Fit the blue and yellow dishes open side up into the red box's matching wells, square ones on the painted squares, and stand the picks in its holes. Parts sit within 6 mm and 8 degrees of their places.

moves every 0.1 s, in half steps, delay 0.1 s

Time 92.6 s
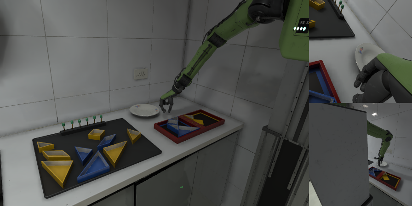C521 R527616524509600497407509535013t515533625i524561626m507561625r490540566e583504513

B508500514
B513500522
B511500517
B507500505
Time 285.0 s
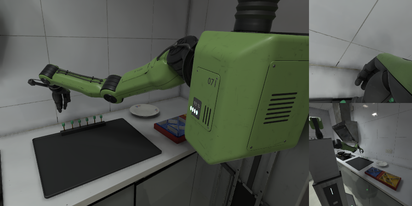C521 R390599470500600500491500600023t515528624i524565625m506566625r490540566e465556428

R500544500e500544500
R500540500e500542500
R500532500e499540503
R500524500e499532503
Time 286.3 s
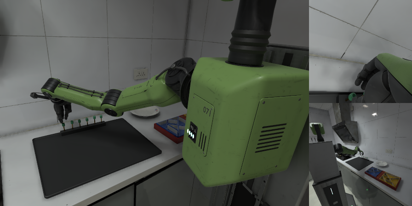C521 R390614470500600500490500599023t515528624i524565625m506566625r490540566e465571427

R500530500500498500500
R500520500500498500500
hold
R500502500
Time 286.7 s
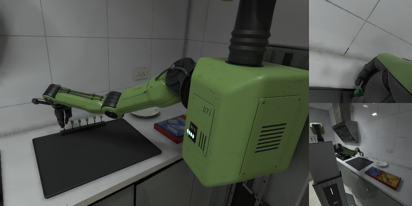C521 R390620470500600500489500599023t515528624i524565625m506566625r490540566e466572427

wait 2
Rt500505500i500496500m500495500
hold
Ri500495500m500494500
Rt500504500i500495500m500494500
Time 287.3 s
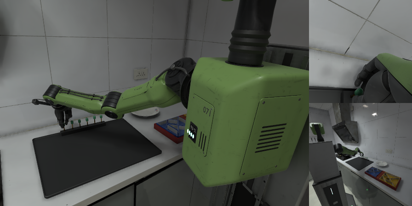C521 R390620470500600500488500599016t515531624i524562625m506562626r490540566e466572427

Rt500504500i500495500m500494500
Rt500504500i500495500m500494500
Rt500501500i500498500m500499500
Rt500505498i499498499m500498498r500500499
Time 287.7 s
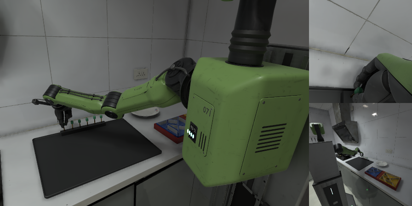C521 R390619470500600500489500599008t515534625i524557626m506556626r490540566e466572427

Rt501510496i499497498m500497497r500500497
Rt501511496i499496498m500495497
Rt501510497i499495498r500500497
Rr500500497
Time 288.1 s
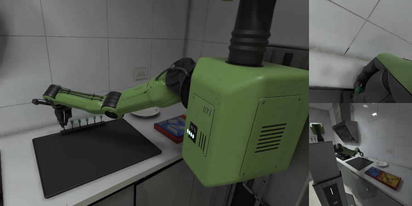C521 R390620470500600500489500599006t515536624i524558625m506556625r490540564e466572427

hold
Rr500500497
hold
R499494498r500501497
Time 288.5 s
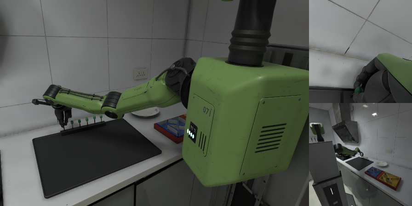C521 R390620470500600500489500599006t515536624i524558625m506556625r490540559e466572427

R499486498
R500470500
R500456500502502499500r500501498
R504450485501498497500
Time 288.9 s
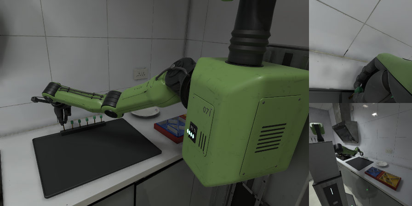C521 R390614470500600500489500599006t515536624i524558625m506556625r490542557e465571427

R507454461504492494500
R510462430506480490500
R512470404508468489500
R513478388508460489500
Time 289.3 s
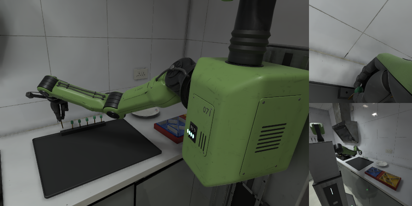C521 R391606460504600504479497598006t515536624i524558625m506556625r490542556e467573428

R516486380506454490500
R518494375503450492500
R518500372502450495500
R521504373499450498500
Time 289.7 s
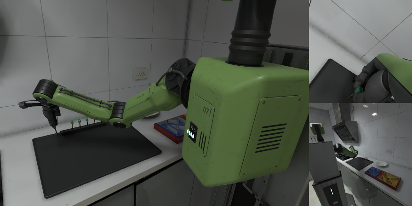C521 R395604436508599510448495585006t515536624i524558625m506556625r490542556e472582425

R523506372497452499500
R526506375494456501500
R529506376492460502500
R530506382487464502500
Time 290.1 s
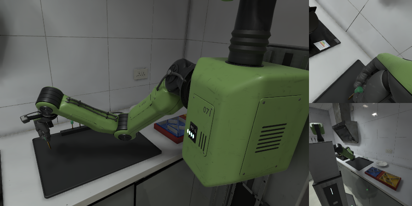C521 R401605410504599510423496564006t515536624i524558625m506556625r490542556e477591418

R529504393487472502500
R527502415487478502500
R522502433489484501500
R513502455492490502500
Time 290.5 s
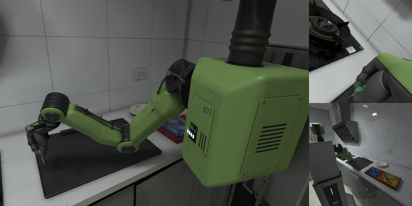C521 R407605390500600503412499548006t515536624i524558625m506556625r490542556e481599409

R505500479
R501500493
hold
hold
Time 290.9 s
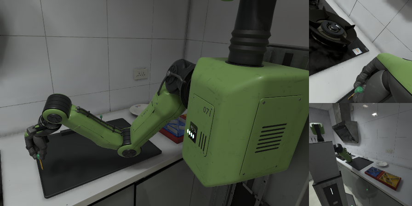C521 R408605386500600500411500545006t515536624i524558625m506556625r490542556e482601405

B500500498
B500500494
B500500486
B500500478
R501500502 B500500469
